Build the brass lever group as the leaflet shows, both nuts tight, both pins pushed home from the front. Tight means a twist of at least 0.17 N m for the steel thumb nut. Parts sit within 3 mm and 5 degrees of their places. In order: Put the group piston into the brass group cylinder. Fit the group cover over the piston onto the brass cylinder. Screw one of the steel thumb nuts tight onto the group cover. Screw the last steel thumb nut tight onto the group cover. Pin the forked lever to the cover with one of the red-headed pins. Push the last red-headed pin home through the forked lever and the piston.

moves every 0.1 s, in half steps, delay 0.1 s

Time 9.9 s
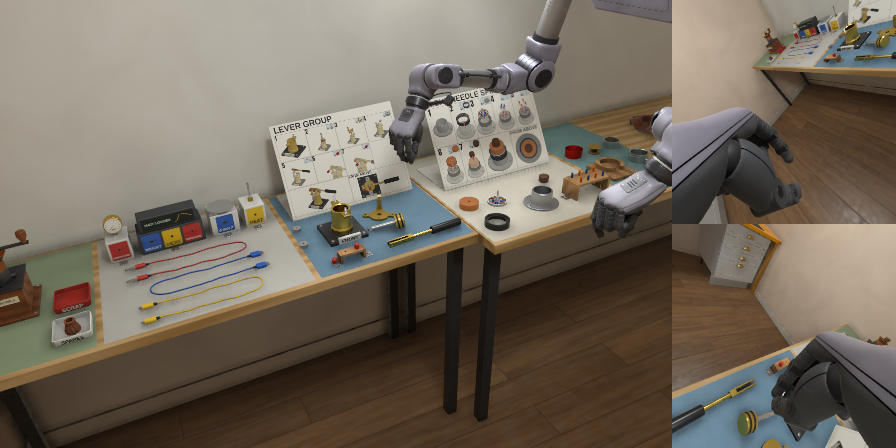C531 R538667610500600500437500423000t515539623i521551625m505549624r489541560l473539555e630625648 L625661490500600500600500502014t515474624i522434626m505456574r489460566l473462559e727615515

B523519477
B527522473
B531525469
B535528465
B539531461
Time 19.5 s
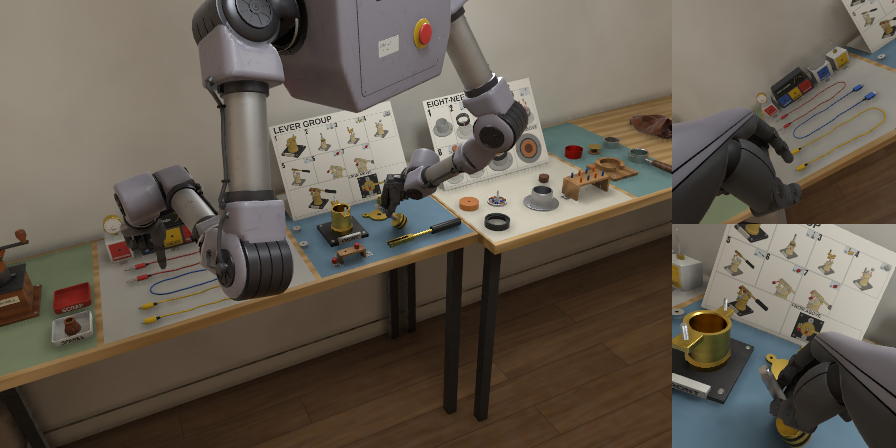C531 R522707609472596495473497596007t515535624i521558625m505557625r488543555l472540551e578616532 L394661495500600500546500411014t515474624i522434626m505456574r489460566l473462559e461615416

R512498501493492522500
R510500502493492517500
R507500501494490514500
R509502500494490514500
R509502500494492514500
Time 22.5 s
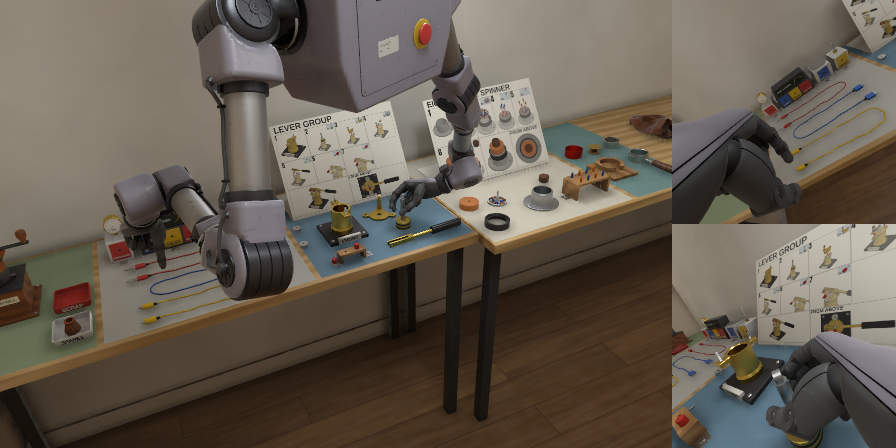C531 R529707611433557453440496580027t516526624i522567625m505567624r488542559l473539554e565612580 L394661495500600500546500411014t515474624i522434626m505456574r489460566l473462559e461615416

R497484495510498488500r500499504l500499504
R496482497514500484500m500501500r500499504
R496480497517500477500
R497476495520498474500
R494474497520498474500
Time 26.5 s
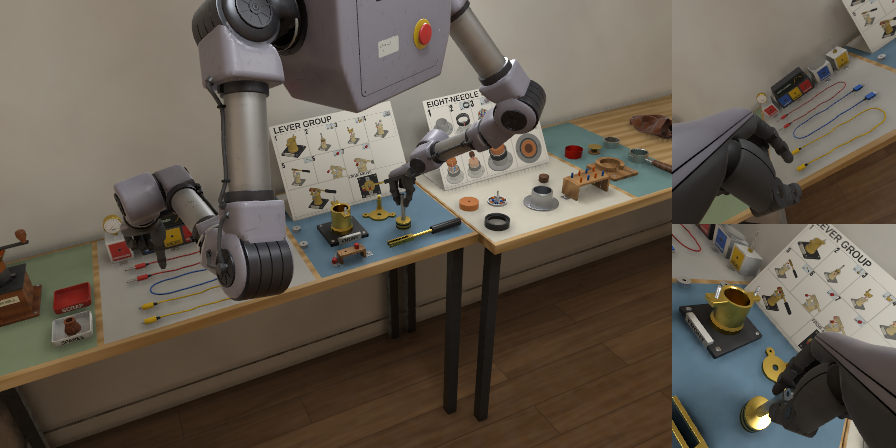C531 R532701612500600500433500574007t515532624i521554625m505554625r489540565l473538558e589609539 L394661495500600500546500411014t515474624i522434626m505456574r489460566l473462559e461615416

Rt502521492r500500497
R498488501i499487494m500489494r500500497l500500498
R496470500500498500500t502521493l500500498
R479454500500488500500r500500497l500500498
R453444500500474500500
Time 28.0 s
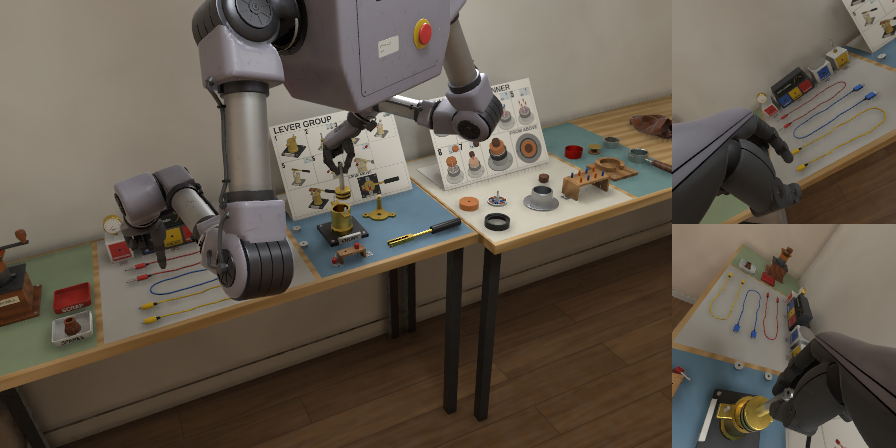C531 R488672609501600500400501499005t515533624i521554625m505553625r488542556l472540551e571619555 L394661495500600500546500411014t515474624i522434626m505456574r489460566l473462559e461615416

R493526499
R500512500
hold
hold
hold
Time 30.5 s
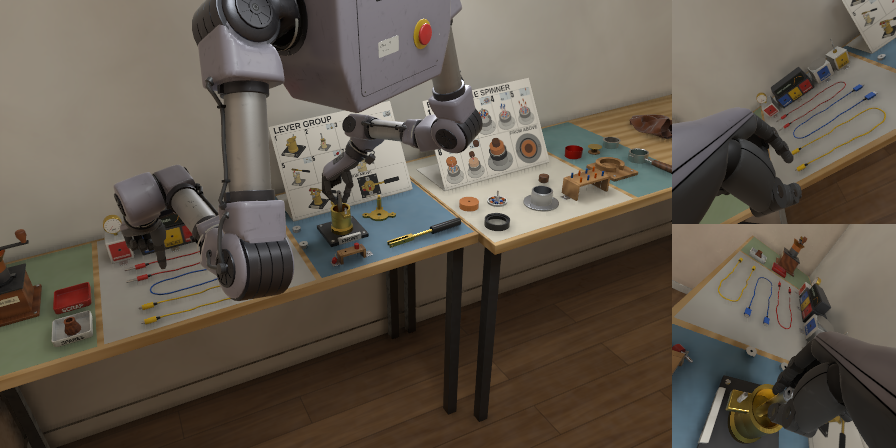C531 R486695609500600500400500496009t516530624i521555625m505554624r488542556l472540551e558623552 L394661495500600500546500411014t515474624i522434626m505456574r489460566l473462559e461615416

Rt500496500i501506500m500506501
Rt499492501i501513500m500512501r500499505l500499504
Rt499490501i501513500m500513501r500499506l501498505
R500494500t500495500r500500507l500498506
R500476500t500499500r500499505l500499505
R501456502499502498500t500503500m500502500r500499504
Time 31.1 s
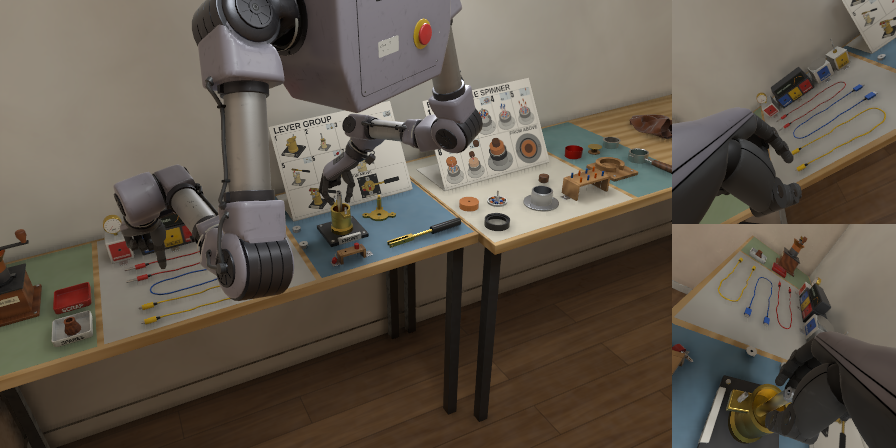C531 R486694609500600500400500496032t515521624i522569625m505568625r489541562l473538556e559623552 L394661495500600500546500411014t515474624i522434626m505456574r489460566l473462559e461615416

R505438504496508497500
R506438508494520492500
R516462518487546484500r500500501
R522492529479568477500
R527512533477578474500
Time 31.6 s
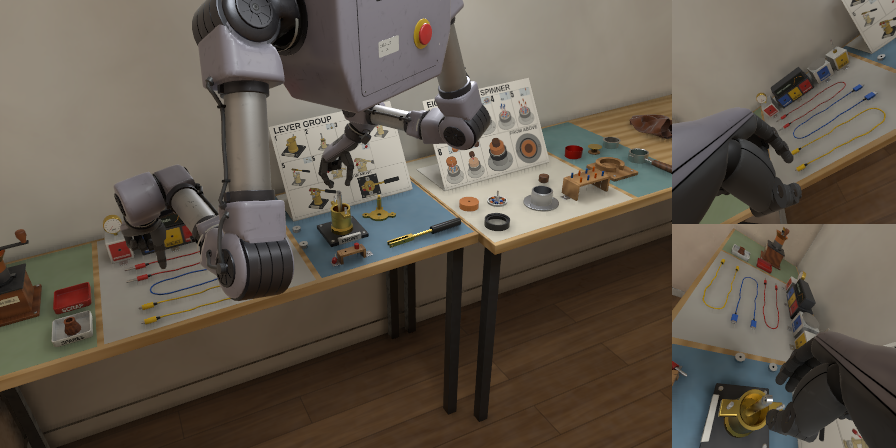C531 R489681611506600494401507514031t515524624i523570625m505569625r489540566l473537559e563622552 L394661495500600500546500411014t515474624i522434626m505456574r489460566l473462559e461615416

R529518537478584471500
R530522536477586469500
R531524538477586469500
R533524537478586471500
R535524536483588473500
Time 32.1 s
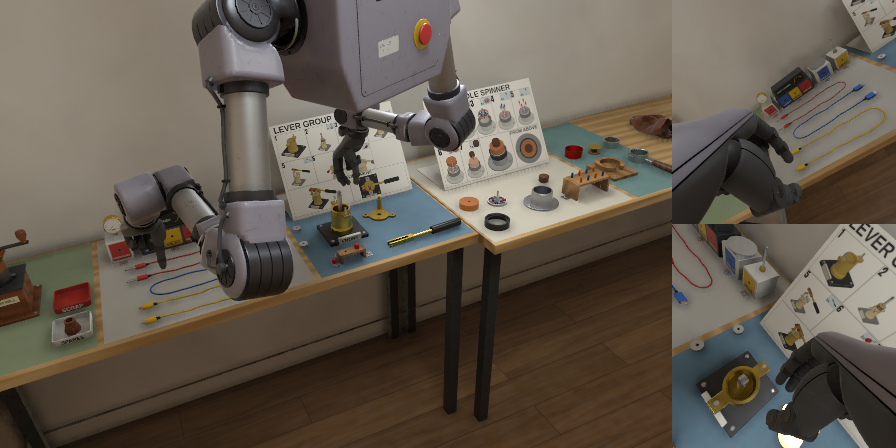C531 R497686619515592464442538572031t515524624i523570625m505570625r489540566l473537559e554624556 L394661495500600500546500411014t515474624i522434626m505456574r489460566l473462559e461615416

R536522533494586476500
R536522531507586478500
R537522528520588478500
R535520527529586478500
R534520525532586479500
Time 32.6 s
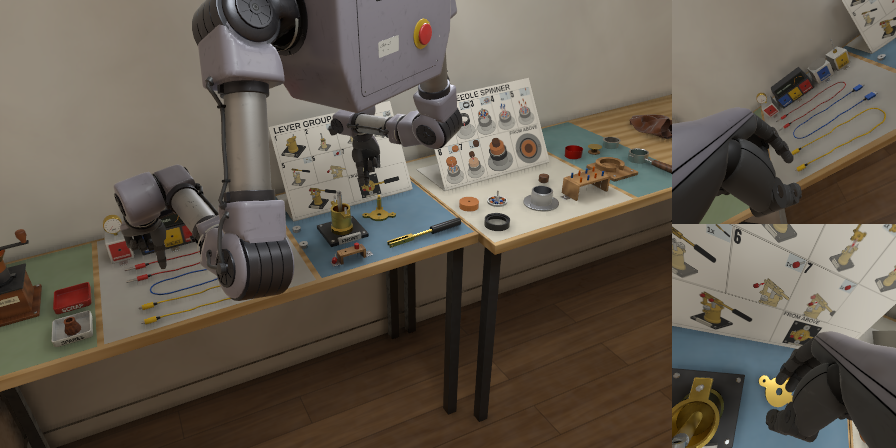C531 R506691628498590456520543588030t515524624i523570625m505570625r489540566l473537559e548624560 L394661495500600500546500411014t515474624i522434626m505456574r489460566l473462559e461615416

R533522523532584479500
R531522524532584479500
R528520524532580479500
R525518521528572481500
R519520515521556484500
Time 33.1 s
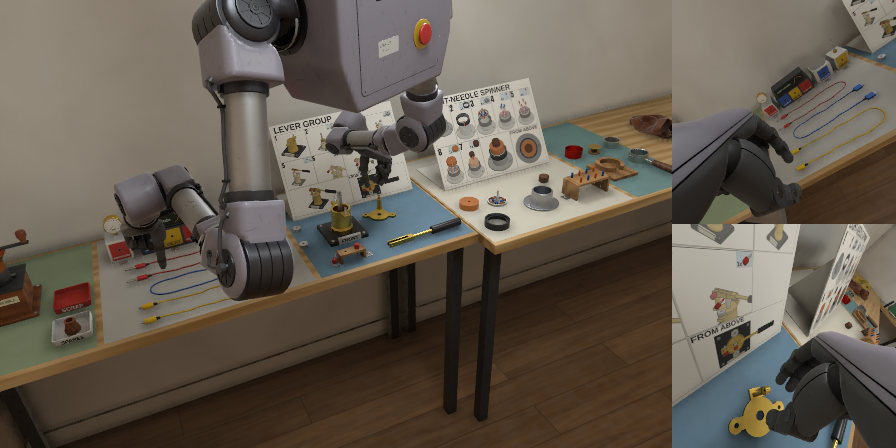C531 R514696636494599488584511554030t515524624i523570625m505570625r489540566l473537559e538625560 L394661495500600500546500411014t515474624i522434626m505456574r489460566l473462559e461615416

R511526508511532492500
R504528503505514497500
R502518499
hold
hold
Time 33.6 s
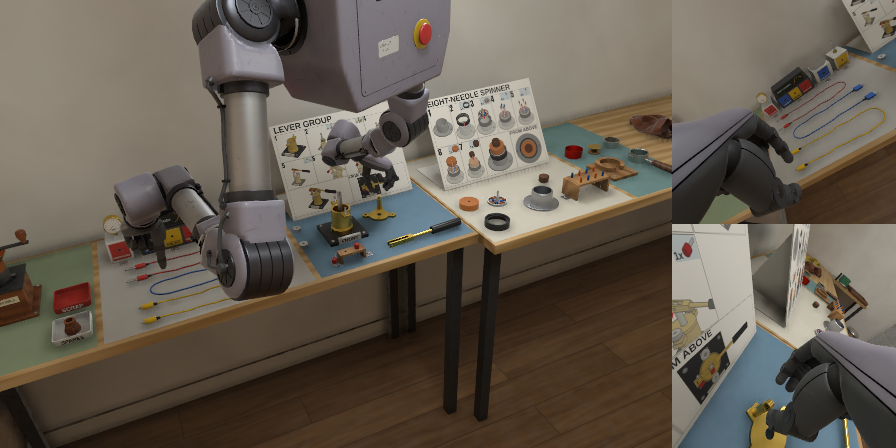C531 R517702639500600500596500529030t515524624i523570625m505570625r489540566l473537559e530623565 L394661495500600500546500411014t515474624i522434626m505456574r489460566l473462559e461615416

R503516501
R503530501t500502500i500499500m500498500
R502538499t500505500i500496500m500495500
R500538500t500505500m500495500
R500534500501500497500t500505500i500496500m500495500
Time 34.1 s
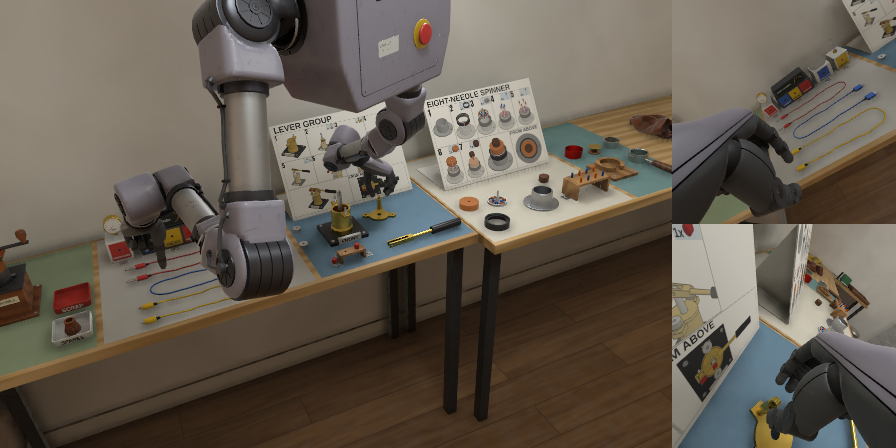C531 R517708639500600500596501529027t515526624i522568625m505568625r489540566l473537559e528623567 L394661495500600500546500411014t515474624i522434626m505456574r489460566l473462559e461615416

R501528502t500504500i500496500m500495500
R500516500500500500500t500504500i500496500m500495500
Rt500505500i500496500m500495500
Rt500499500i500496500m500494500
Ri500496500m500494500
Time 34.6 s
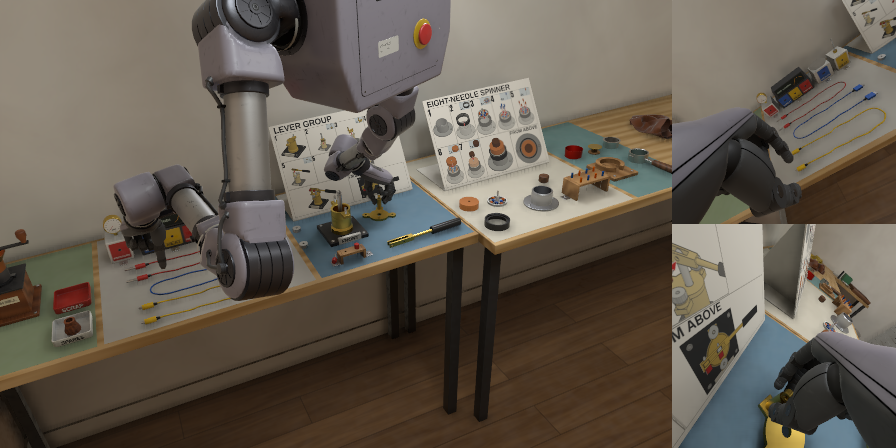C531 R517713639500600500596500529014t515532625i522562625m505560626r489540566l473537559e523621570 L394661495500600500546500411014t515474624i522434626m505456574r489460566l473462559e461615416

Rt500498500i500496500m500494500
Ri500495500m500500499
Ri500495500
Ri500495500
Rt500503500i500499500m500499500
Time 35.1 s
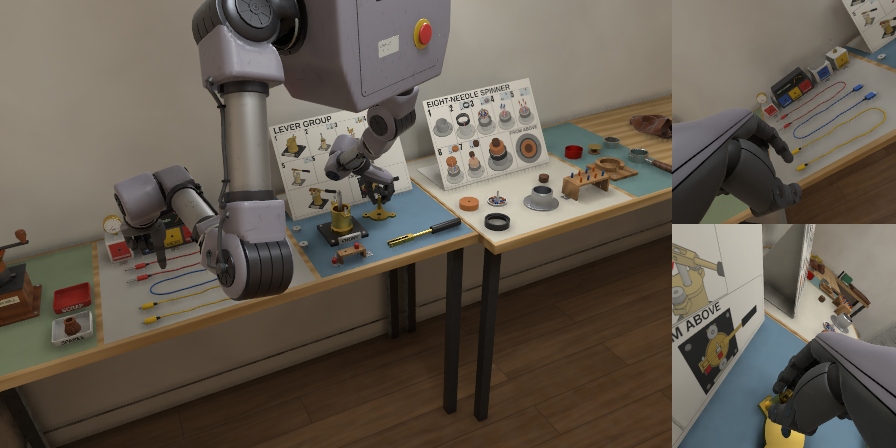C531 R518713639500600500596500529011t515530625i521556625m505556625r489540566l473537559e523621570 L394661495500600500546500411014t515474624i522434626m505456574r489460566l473462559e461615416

Rt501512497i500496498m500495498r500500499l500500499
Rt502517495i499493497m500492497r500500497l500500497
Rt502517494i499492496
R500498500t502521492i499489495m500491495r500500497
R498482501500498500500t502522492i499488495m500490495r500500497l500500498
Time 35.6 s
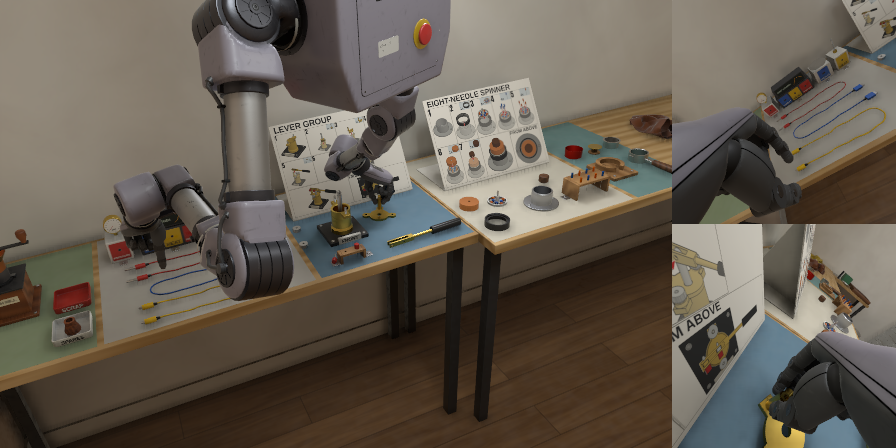C531 R517714639500600500596500529006t515534624i521555625m505554625r489540564l473537557e523621570 L394661495500600500546500411014t515474624i522434626m505456574r489460566l473462559e461615416

R496462497498492501500m500489495l500500498
R485452490494474505500r500500497l500500498
R474450480489456508500r500501497l500501498
R464450471485444510500t504525490i499488495m500488493l500501498
R462452470485440510500t504528488i499486494m500486492r500501497l500501498
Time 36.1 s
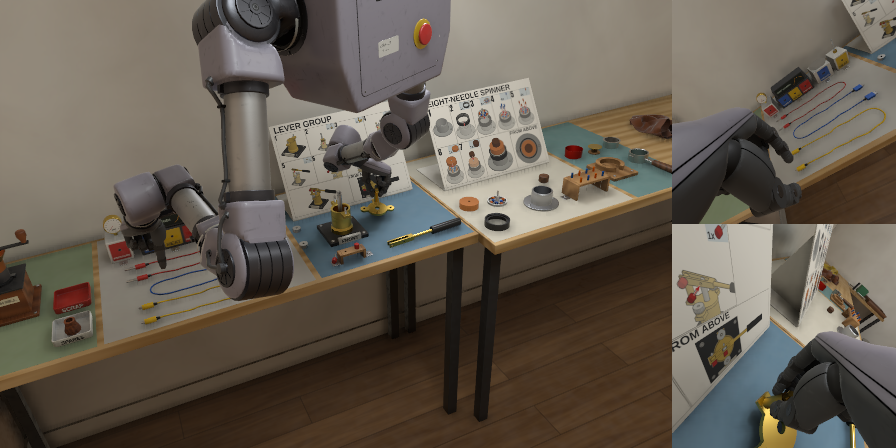C531 R514704636497600496589504546005t514534624i521554625m505554625r489540559l473538554e532624561 L394661495500600500546500411014t515474624i522434626m505456574r489460566l473462559e461615416

R460452471483438511500t504531486i499485493m500485491r500501498
R460452471483438511500r500501498l500501499
R460450471483438511500r500501499l500501499
R459450470485436510500t505530486r500501499
R457450471491438509500
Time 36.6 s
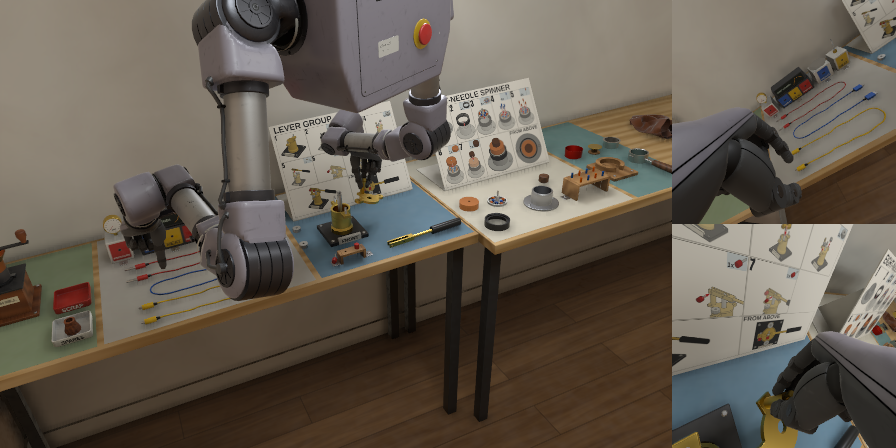C531 R504692627495598479550521584005t514534624i521554625m505554625r488542556l472539552e541626551 L394661495500600500546500411014t515474624i522434626m505456574r489460566l473462559e461615416

R455448467495436507500
R456448464502436504500
R455446462509436504500
R454446461514438501500
R455446462517438502500
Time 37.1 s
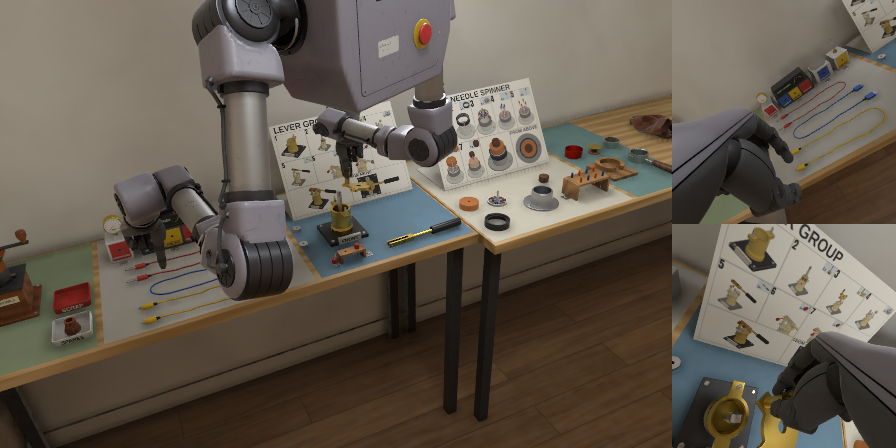C531 R492678618504597478493523597004t514535624i521554625m505554625r488543556l472539551e542627540 L394661495500600500546500411014t515474624i522434626m505456574r489460566l473462559e461615416

R454446461517438502500
R457448462517438502500
R460464462515442503500
R464484467513448502500
R479518477509466500500
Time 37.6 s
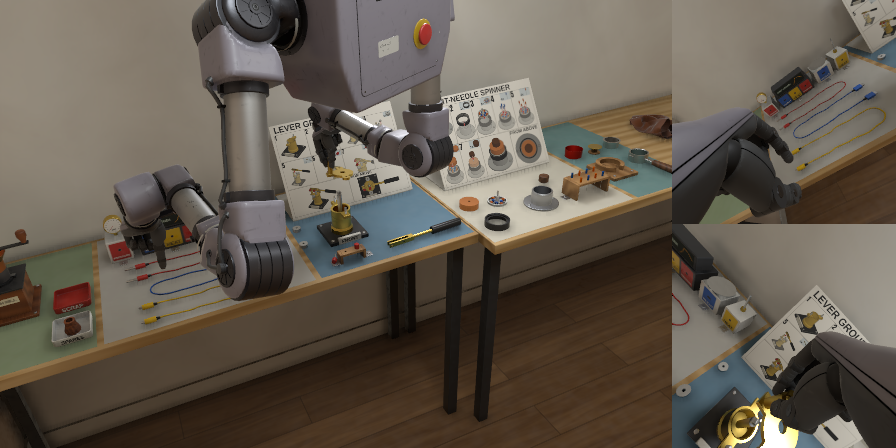C531 R481665609509600498441507581004t514535624i521554625m505554625r488543556l472539551e537625525 L394661495500600500546500411014t515474624i522434626m505456574r489460566l473462559e461615416

R488544490504484500500m500484490l500501500
R499552498
R500542500
R500522500
hold
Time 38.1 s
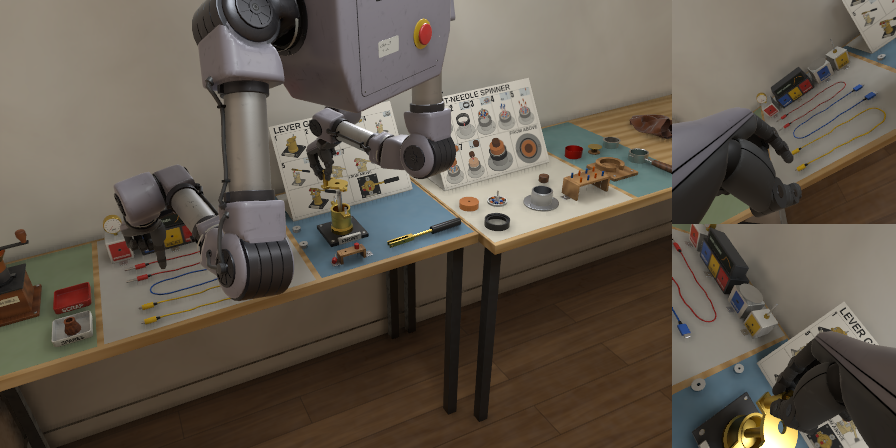C531 R478674606509600503429504571004t515535624i521554625m505554625r488543556l472540551e538625522 L394661495500600500546500411014t515474624i522434626m505456574r489460566l473462559e461615416

R501500502502500499500
hold
hold
hold
B499499501
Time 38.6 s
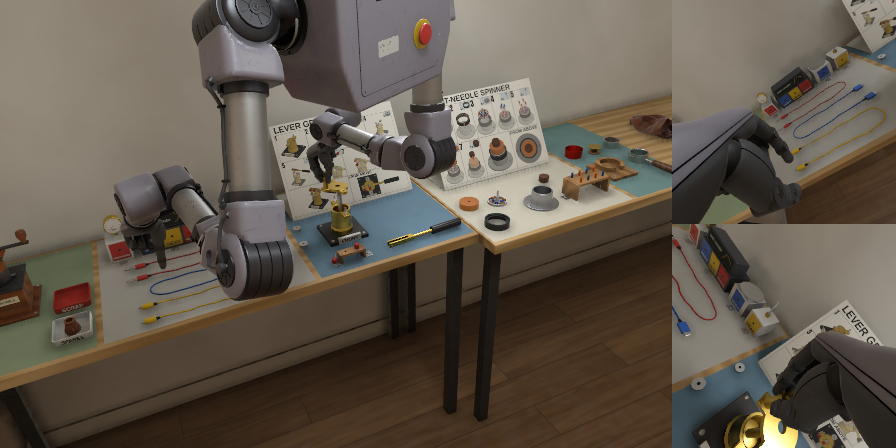C531 R478675606509600504430504571004t515535624i521554625m505554625r488543556l472540551e538625522 L394661495500600500546500411014t515474624i522434626m505456574r489460566l473462559e461615416

R501498502 B499499503
R504498503500502500500 B498498505
R504498503500504500500 B498498507
R506498503500504500500 B497497509
R507498505500504500500 B496497511
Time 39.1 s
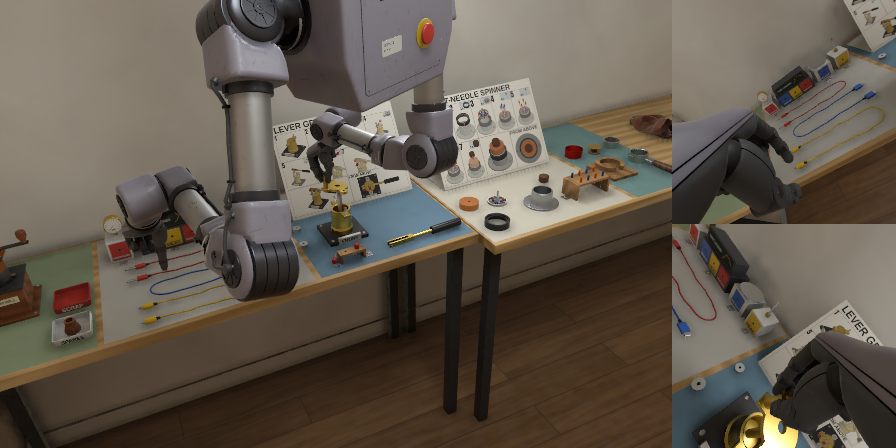C531 R478675606509600504430504571004t515535624i521554625m505554625r488543556l472540551e539625523 L396661493500600500547500412014t515474624i522434626m505456574r489460566l473462559e463615415

R508498507502506499500 B495496513
R510498506502506499500 B494495515
R510498506500506500500 B494494516
R512498510500508500500 B493494518
R512500510500508500500 B493494519
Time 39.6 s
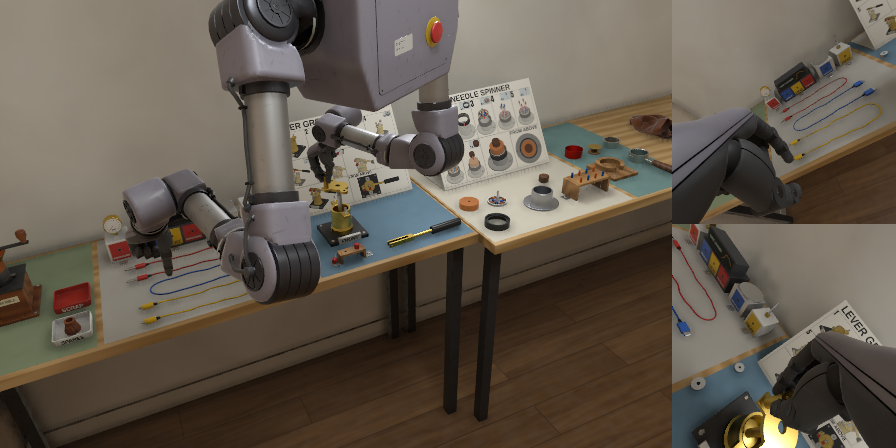C531 R478675606509600504430503571004t515535624i521554625m505554625r488543556l472540551e543625525 L400661488500600500552500414014t515474624i522434626m505456574r489460566l473462559e471615413

R511500508500508500500i499486494m500483490 B492494520
R514498509499508498500 B492493521
R515498510499510498500 B492492523
R515498510502510499500 B492492524
R515498510502510499500 B491492523
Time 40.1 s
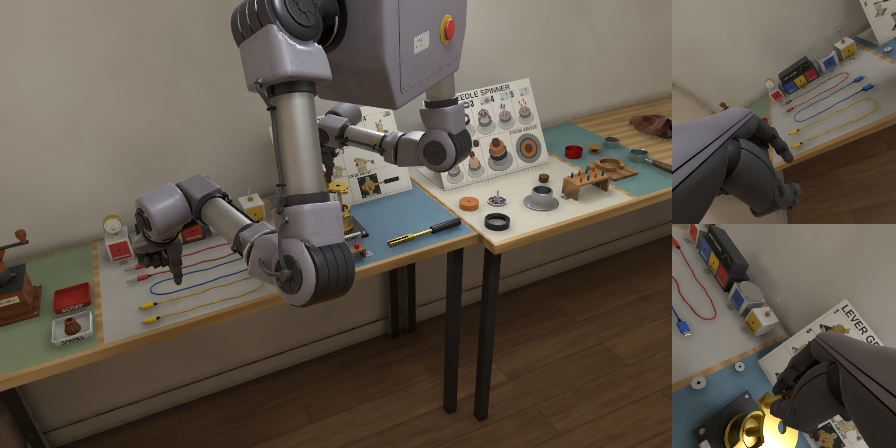C531 R478675606509600504430504571004t515535624i521554625m505554625r488543556l472540551e548625530 L406661479500600500558500419014t515474624i522434626m505456574r489460566l473462559e483615410

R515498510500510500500 B491492523
R515498512500510500500 B491492524
R515498510500510500500 B491492525
R514498509500510500500 B491492525
R515498510500510500500 B491492524
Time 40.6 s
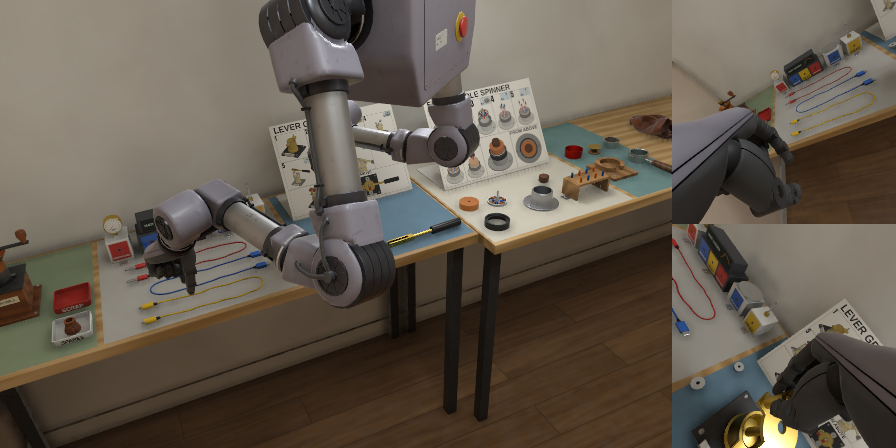C531 R479675606509600504430504571004t515535624i521554625m505554625r488543556l472540551e554625536 L414661470500600500565501424014t515474624i522434626m505456574r489460566l473462559e496615409

R515498510500508500500 B491493523
R515500510500508500500 B492493523
R514500509500510500500 B492492523
R512498510502510499500 B492492522
R514498509501508497500 B492493520
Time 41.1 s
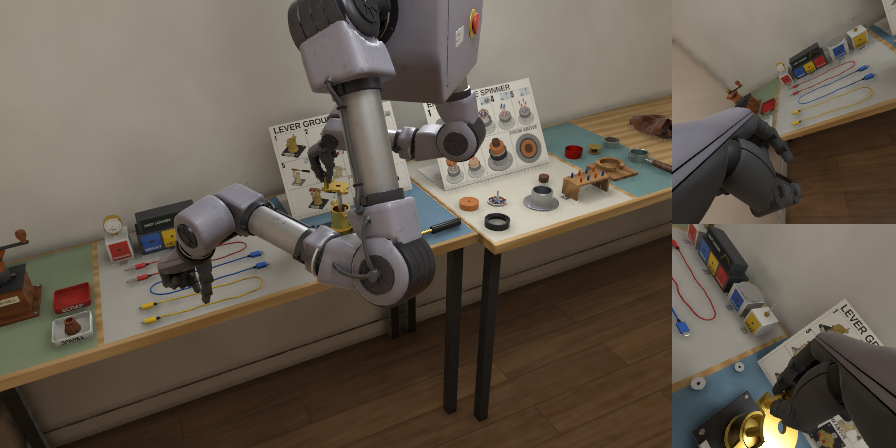C531 R479675606508600504430503572004t515535624i521554625m505554625r488543556l472540551e559625542 L423661462500600500572501430014t515474624i522434626m505456574r489460566l473462559e510615408

R513500507499508498500 B493494519
R509498509500506500500 B494495517
R509498509500506500500m500483489 B494495516
R508498507500506500500 B495495514
R507498505500506500500 B495496513
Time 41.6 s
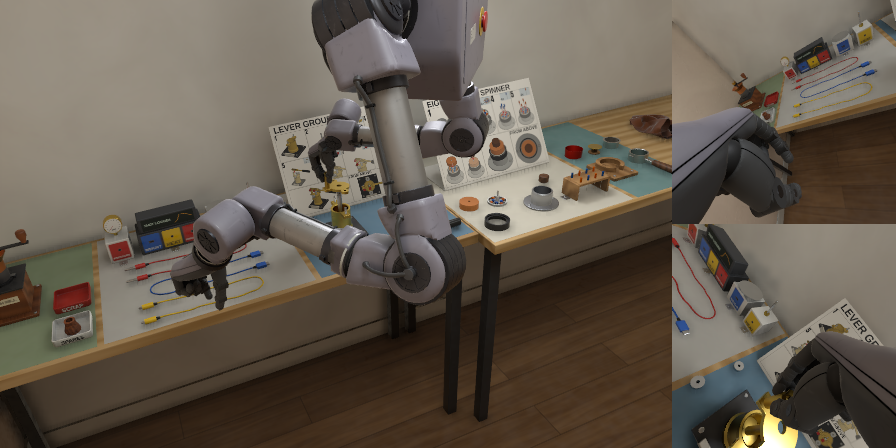C531 R479675606509600504430504571004t515535624i521554625m505554625r488543556l472540551e563625547 L430661457500600500576500435014t515474624i522434626m505456574r489460566l473462559e521615409

R505498504 B496497511
R505498502500504500500 B497497509
R505498504 B497497507
B498498505
hold
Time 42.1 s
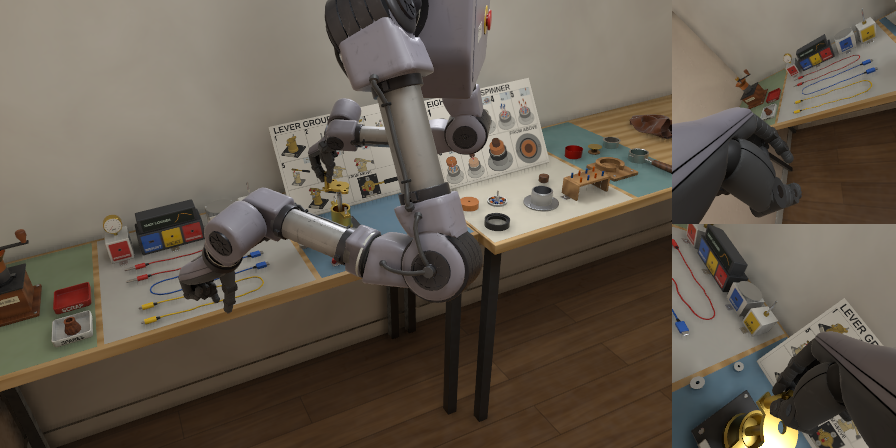C531 R479675606509600504430503571004t515535624i521554625m505554625r488543556l472540551e564624550 L434661454500600500578500438014t515474624i522434626m505456574r489460566l473462559e527615409

hold
hold
hold
R496508497509502495500
R494518497514506493500
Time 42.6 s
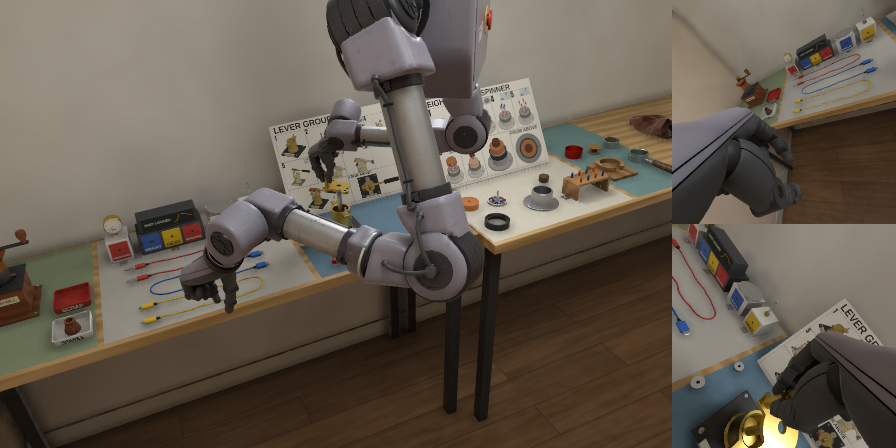C531 R479675606509599504430503571004t515535624i521554625m505554625r488543556l472540551e565624550 L434661454500600500578500438014t515474624i522434626m505456574r489460566l473462559e528615409

R495524494511504494500
R499524498
R500526500502500499500
R500528500
R500530500
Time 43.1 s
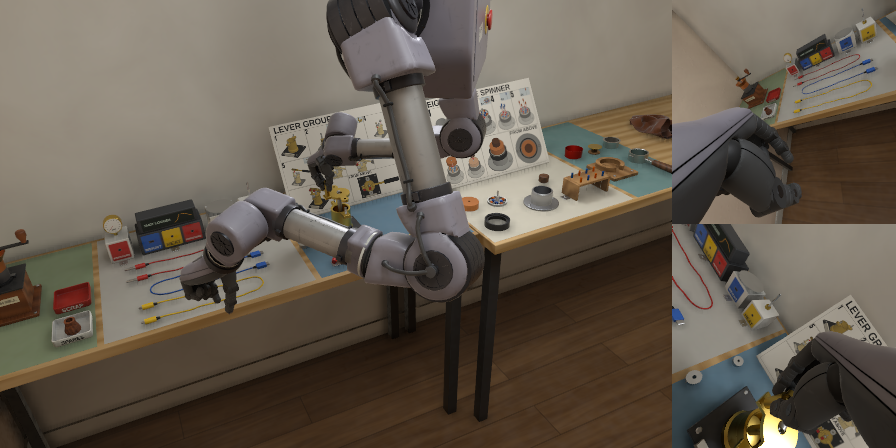C531 R478682605512599511432501573004t515535624i521554625m505554625r488543556l472540551e561625546 L434661454500600500578500438014t515474624i522434626m505456574r489460566l473462559e528615409

R500532500
R500530500
R500526500t504529487i499486494m500482488
R500524500
R500522500
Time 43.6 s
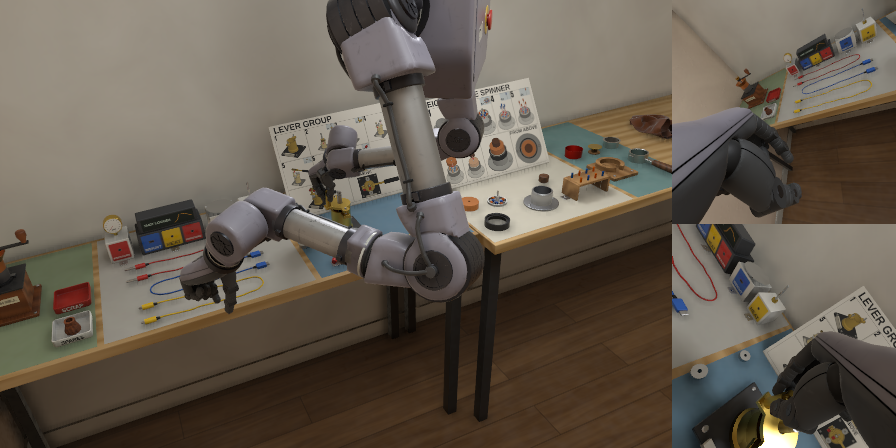C531 R478690605513599511432501573004t515535624i521554625m505554625r488543556l472540551e560625547 L434661454500600500578500438014t515474624i522434626m505456574r489460566l473462559e528615409

R498514501
hold
hold
hold
R502504499t502516495i499493498m500491495
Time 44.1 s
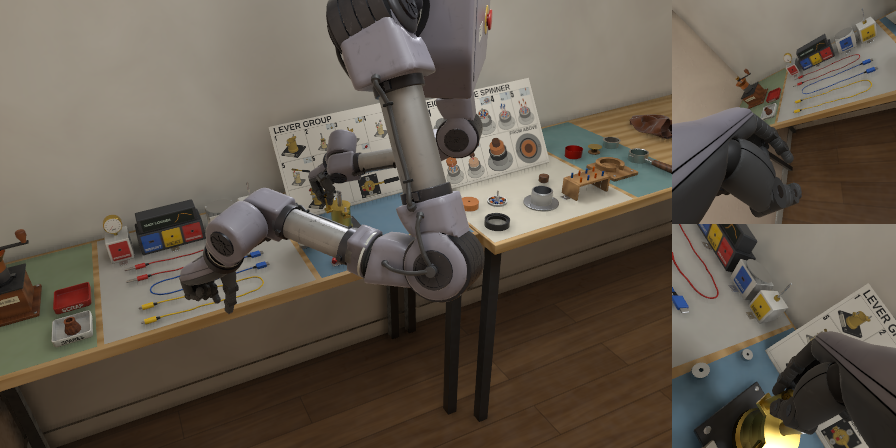C531 R478693606512599511432501573004t515534624i521554625m505553624r488543556l472540551e559625548 L434661454500600500578500438014t515474624i522434626m505456574r489460566l473462559e528615409

Rt499500500i500499500m500499500
Rt500499500i500501500m500501500
hold
Rt500501500i500501500m500501500
R502502499t500500499i500502500m500501500
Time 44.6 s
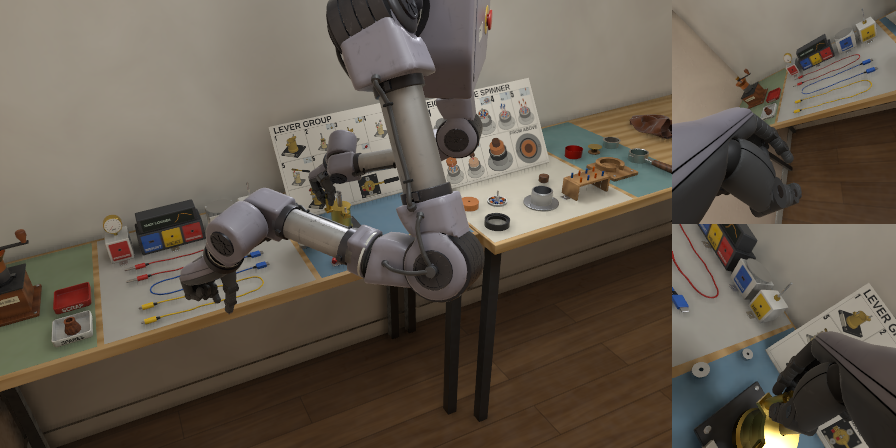C531 R478693606513599511432501573009t515531624i521555625m505555625r488543556l472540551e559625548 L434661454500600500578500438014t515474624i522434626m505456574r489460566l473462559e528615409

Rt501497500i501506500m500505500
Rt501493500i501511500m500512500r500498505l500498504
Rt500492500i501511500m500513500r500497506l501497505
Rt500496500m500508500r500498508l501498506
Rt500502500i500501500m500500501r500499506l500499504
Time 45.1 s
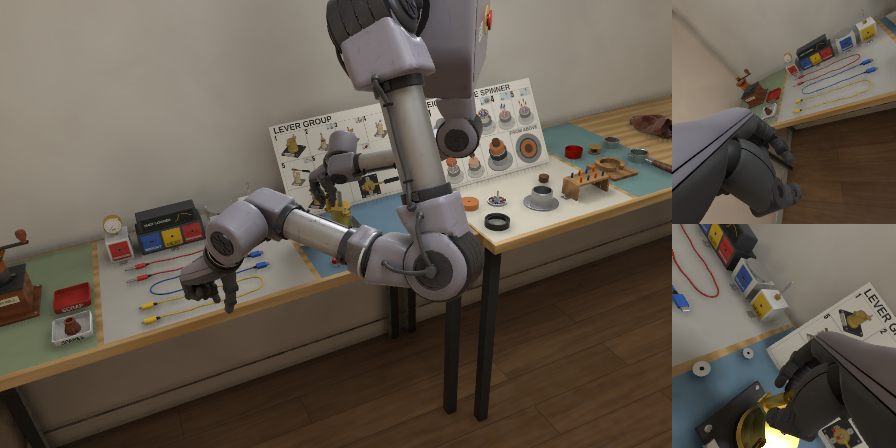C531 R478693605513599511432501573028t515525624i522566625m505568625r489540561l473538555e559625548 L434661454500600500578500438014t515474624i522434626m505456574r489460566l473462559e528615409

R500486500t500499500i500502500m500501500l500500503
R500466500t500497500i500504500m500504500r500500502
R500446500l500500501
R500432500
R498424501
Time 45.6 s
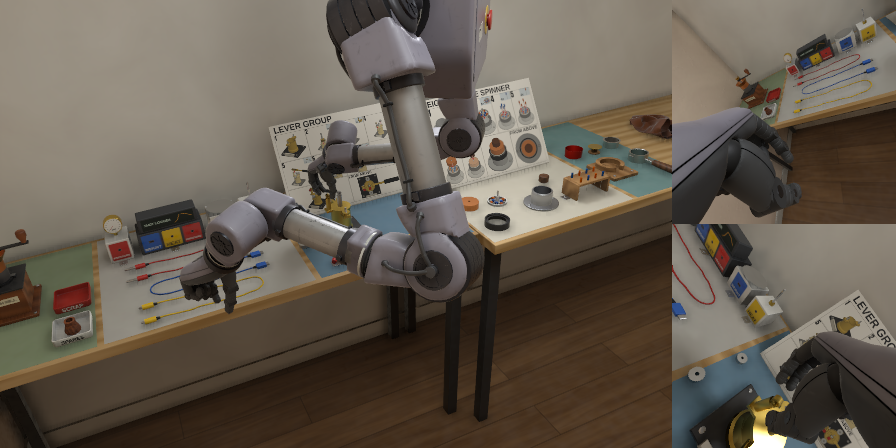C531 R478685606512599511432501573034t515522624i523571625m505572625r489540566l473538559e561625547 L434661454500600500578500438014t515474624i522434626m505456574r489460566l473462559e528615409

R494424501498496501500
R477464508496484502500
R457516516493466504500
R442560524491456505500
R436582525489450506500
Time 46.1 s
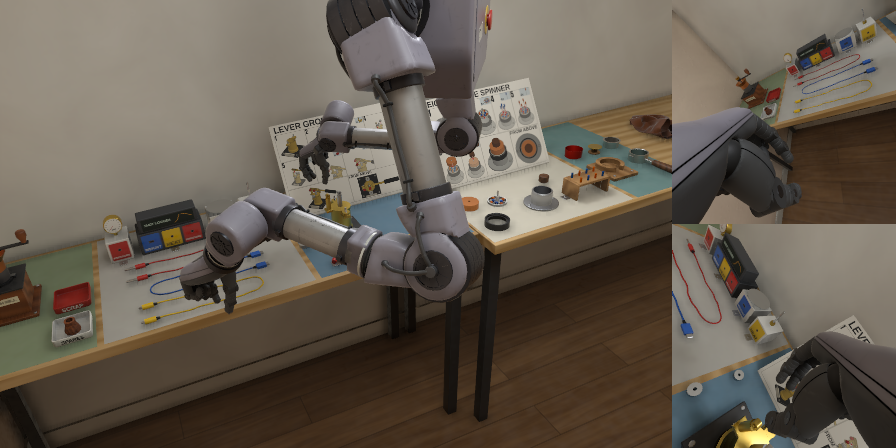C531 R472677608509599509421502561035t515522624i523571625m505572625r489540566l473538559e560625550 L434661454500600500578500438014t515474624i522434626m505456574r489460566l473462559e528615409

R433594524488450507500
R436592525489452508500
R442584524490456507500
R452572521492462506500
R469556514496476505500
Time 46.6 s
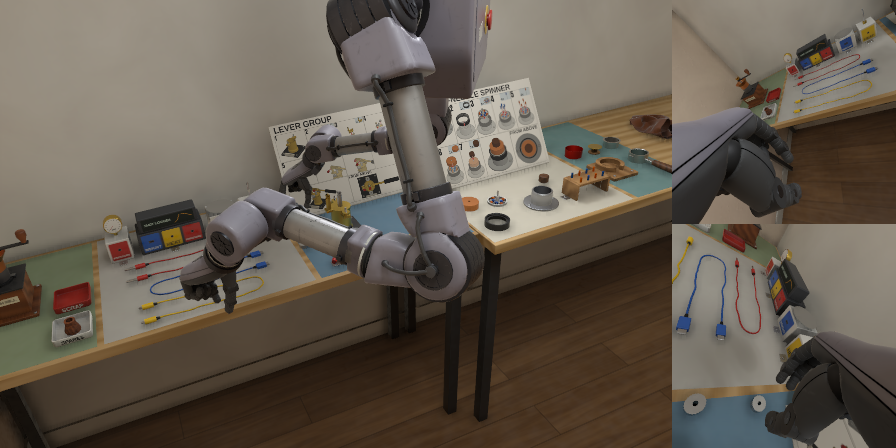C531 R455700613502600502402502522035t515522624i523571625m505572625r489540566l473538559e546626568 L434661454499600500578501438014t515474624i522434626m505456574r489460566l473462559e528615409

R486544507497490504500
R498528501
R500512500
hold
hold
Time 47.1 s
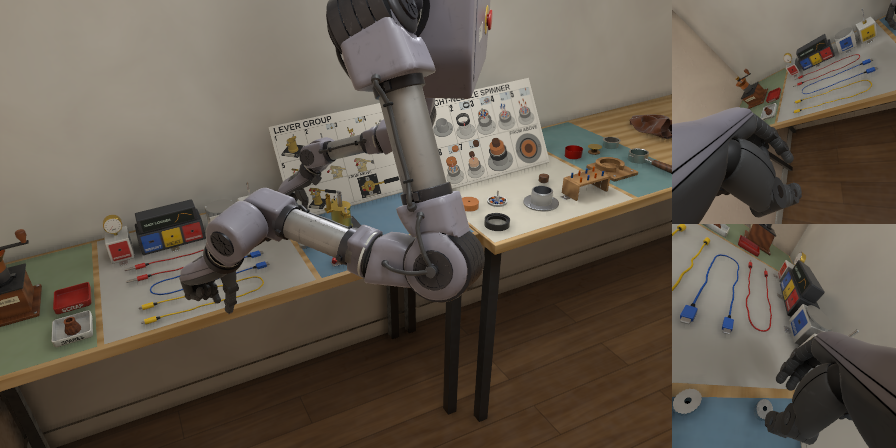C531 R452708614500600500401500514035t515522624i523571625m505572625r489540566l473538559e537625573 L434661454500600500578500438014t515474624i522434626m505456574r489460566l473462559e528615409

R500514500
R501530502
R501538502
R503540501t500502500i500499500m500499500
R502536499t500505500i500496500m500495500
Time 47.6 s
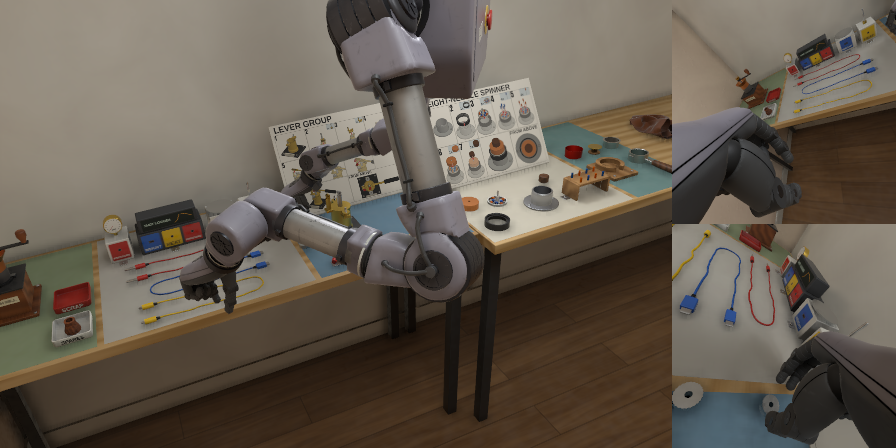C531 R452714615500600500401500514035t515522624i523571625m505572625r489540566l473538559e534624573 L434661454500600500578500438014t515474624i522434626m505456574r489460566l473462559e528615409

R500528500t500505500
R500516500t500505500i500496500m500495500
Rt500504500i500496500m500495500
Rt500504500i500496500m500495500
Rt500504500i500496500m500495500
